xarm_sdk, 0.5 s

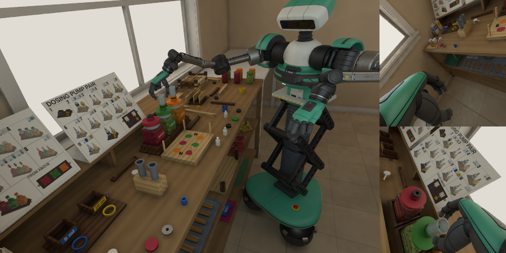R 699 -346 244, 0 -2 -100, 94 -34 0, 44, tips 15 17 124, 24 76 125, 6 76 125, -10 42 58, -22 40 53. L 464 315 206, -1 0 -100, -100 1 1, 38, tips 15 -20 125, 24 -73 125, 7 -73 126, -10 -40 66, -21 -39 60. Base. Camera 1125 722 670, -42 -77 -48, -85 52 -10
right.set_servo_cartesian([699.3, -345.9, 243.8, 179.9, 0.9, 70.1])
right.set_gripper_position(389)
right.move_thumb(14.7, 16.9, 124.1)
right.move_index(23.7, 76.0, 125.5)
right.move_middle(5.9, 75.6, 125.5)
right.move_ring(-9.9, 42.1, 58.4)
right.move_little(-21.8, 40.4, 53.2)
left.set_servo_cartesian([464.3, 315.4, 206.1, 179.5, -0.3, -90.4])
left.set_gripper_position(338)
left.move_thumb(14.8, -20.0, 124.7)
left.move_index(24.0, -73.2, 125.1)
left.move_middle(6.6, -73.3, 125.7)
left.move_ring(-9.7, -40.0, 65.9)
left.move_little(-21.5, -39.3, 59.7)
base.move(0.0, 0.0, 0.0)

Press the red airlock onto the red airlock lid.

right.set_servo_cartesian([693.6, -349.6, 269.7, 179.9, 0.9, 70.1])
right.set_gripper_position(515)
right.move_thumb(14.7, 10.2, 123.9)
right.move_index(23.5, 83.5, 125.3)
right.move_middle(5.9, 83.5, 125.2)
right.move_ring(-9.9, 40.6, 64.4)
right.move_little(-21.8, 39.8, 57.1)
left.set_servo_cartesian([464.3, 315.4, 205.9, 179.5, -0.3, -90.4])
left.set_gripper_position(339)
left.move_thumb(14.7, -20.2, 124.7)
left.move_index(24.0, -73.6, 125.6)
left.move_middle(6.5, -72.9, 125.5)
left.move_ring(-9.7, -40.3, 66.2)
left.move_little(-21.3, -39.3, 59.7)
base.move(0.0, -0.1, 0.0)
